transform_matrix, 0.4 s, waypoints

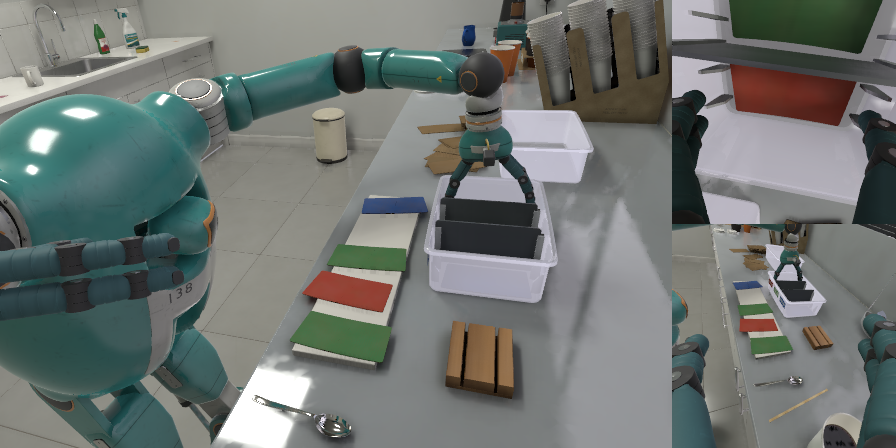R 309 -273 293, 41 87 -29, 91 -34 25, 126, tips 0 -75 146, 12 74 147, -12 74 147. L 605 302 62, 14 0 -99, -99 -5 -14, 126, tips 0 74 146, 12 -73 146, -12 -75 146. Base. Camera 575 -499 482, -28 81 -51, 96 29 -8
right matrix: -0.122 0.906 0.405 0.309 0.368 -0.338 0.866 -0.273 0.922 0.255 -0.292 0.293; gripper: 0.126; thumb: 0.000 -0.075 0.146; index: 0.012 0.074 0.147; middle: -0.012 0.074 0.147
left matrix: 0.052 -0.989 0.139 0.605 -0.999 -0.053 0.000 0.302 0.007 -0.139 -0.990 0.062; gripper: 0.126; thumb: 0.000 0.074 0.146; index: 0.012 -0.073 0.146; middle: -0.012 -0.075 0.146
base: 0.000 0.000 0.000

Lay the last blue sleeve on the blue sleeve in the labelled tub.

left matrix: 0.057 -0.983 0.174 0.589 -0.998 -0.058 -0.001 0.305 0.012 -0.174 -0.985 0.143; thumb: 0.000 0.078 0.144; index: 0.012 -0.076 0.145; middle: -0.012 -0.076 0.145
